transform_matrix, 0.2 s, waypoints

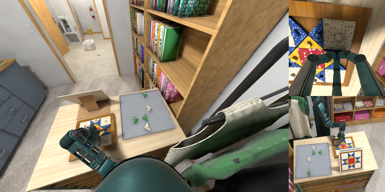R 349 315 887, 0 0 -100, -98 18 0, 9, tips 0 -12 151, 12 7 151, -11 6 151. Base. Camera 111 -1 1571, 69 -1 -72, -2 -100 0
matrix: -0.184 -0.983 -0.001 0.349 -0.983 0.184 0.002 0.315 -0.002 0.001 -1.000 0.887; gripper: 0.009; thumb: 0.000 -0.012 0.151; index: 0.012 0.007 0.151; middle: -0.011 0.006 0.151
base: 0.000 0.000 0.000

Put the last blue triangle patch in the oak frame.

matrix: -0.183 -0.983 -0.002 0.349 -0.983 0.183 -0.002 0.316 0.003 0.001 -1.000 0.879; gripper: 0.000; thumb: 0.000 -0.003 0.147; index: -0.001 -0.001 0.144; middle: 0.001 0.000 0.144
